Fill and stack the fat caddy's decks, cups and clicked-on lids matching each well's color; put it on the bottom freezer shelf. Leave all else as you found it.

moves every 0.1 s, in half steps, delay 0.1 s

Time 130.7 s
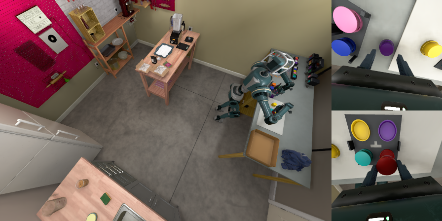C565 R835847390500600500462500407054e772794349 L879854469500600500455500410059e877801543

R499518498 L500516500
R499538498 L502532499
R500550497 L502540499
R499550498e501506502 L500538500
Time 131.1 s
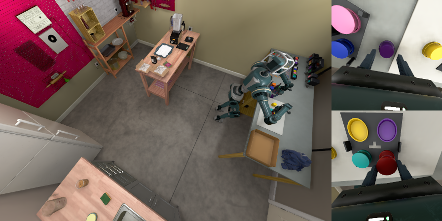C565 R835852390500600500462500407054e772795349 L879858468500600500455500410059e877803543

R498542501e504504502 L501534502
R500530500 L500530500
R500516500 L500518500
hold
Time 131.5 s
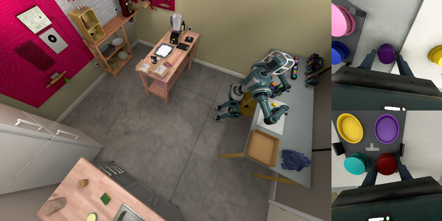C565 R835860390500600500462500407054e772796350 L879865469500600500455500410059e876807543

hold
R500502500500500500515 L500500500500500500480
hold
R500502500
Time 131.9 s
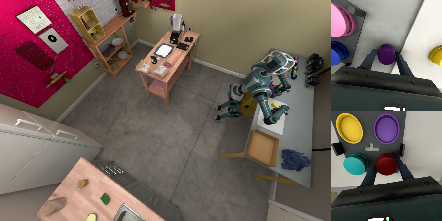C565 R835860390500600500462500407062e772796350 L879866469500600500455500411054e876807543

hold
hold
hold
R500498500 L500498500498500501493
R500484500 L502484499497500500504
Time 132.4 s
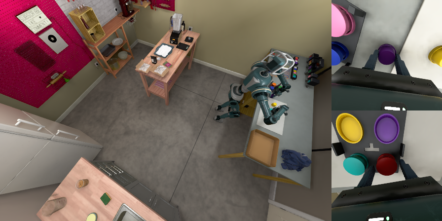C565 R835860390500600500462500407069e772796350 L879866469500600500455500411045e876807543

R500468500501500502500 L500468497493500498500
R498462504514502504500 L500460494481500495500e500484531
R499462508528502508500 L499458493469500494500e496488548
R500464513536502509500 L495456488466500494500
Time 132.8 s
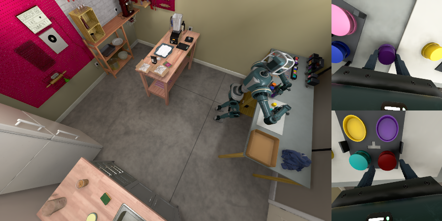C565 R834854390498600507461506408069e771795349 L880859468502599490455492411045e876805546

R504464517535502507500 L490458485466500494500
R507470523533502509500 L487468482466500494500
R509474526533502509500 L486476480466500494500
R509482526533502509500 L485482479466500494500
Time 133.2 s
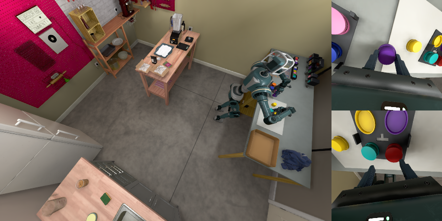C565 R835847395493594532459527413069e770794349 L877851464506594466454472416045e874805557

R508486525535504507500 L484484477466500494500
R510488528536504509500 L479486476466502494500
R511490532535502510500 L474484472466500494500
R514490535533502509500 L471482472465500493500
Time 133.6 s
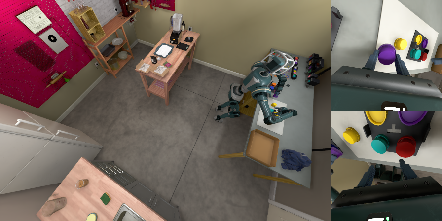C565 R838843400488582556455546423069e772795349 L873848459510582444452455425045e871810564

R515488537535502507500 L470482470464500494500
R517486538535502507500 L470482470464500494500
R518486537536502509500e524510503 L470482470464500494500
R517486536535502510500e525514505 L470480473465500493500
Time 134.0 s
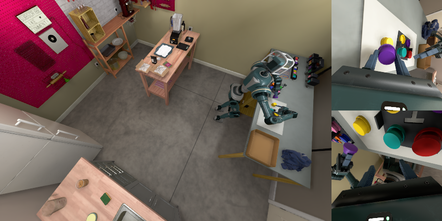C565 R841841408485565575451561437069e776799350 L867844453513564425450439439045e866817568

R517486536533502509500e521520506 L470480473465500493500
R517488536535502507500e522524508 L470480473464500494500
R517486536536504509500 L470480473464502494500
R517486536536504509500 L470478473464500494500
